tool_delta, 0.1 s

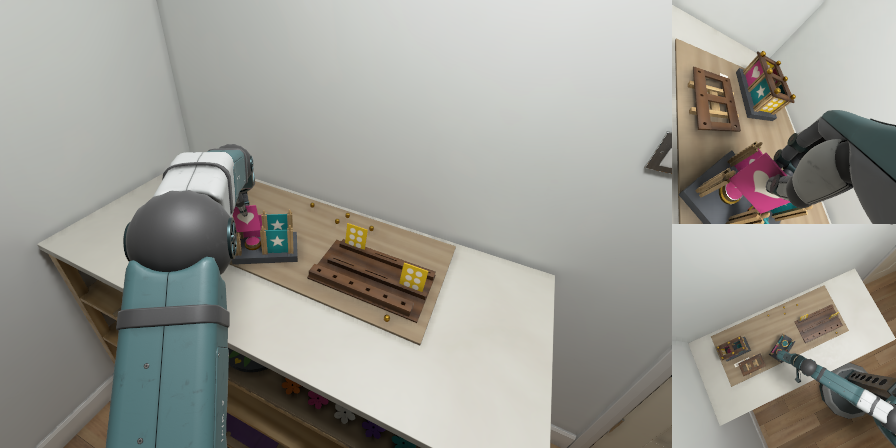R -205 545 740, 8 99 10, -24 -8 97, 0, tips 15 39 124, 23 54 125, 7 52 126. Base. Camera 724, 3 62 79, 100 -4 0

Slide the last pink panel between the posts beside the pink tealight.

R501499505500500500500t500510497i500497499m499495498 B500500500
